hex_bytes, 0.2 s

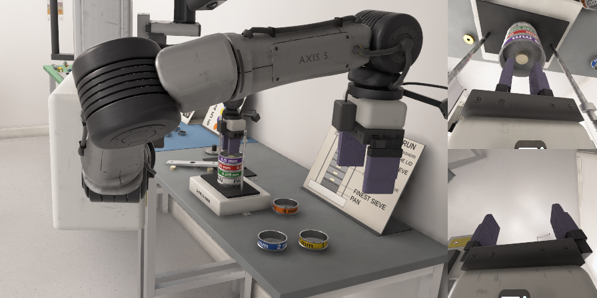R 202 238 697, 0 100 0, 11 0 -99, 94. L 52 535 1725, 0 100 0, 45 0 -89, 31. Base. Camera 721, 2 30 95, 100 -5 0

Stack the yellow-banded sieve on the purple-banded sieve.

8008008008008008000006AA8687B67FE80382E3FC800800800
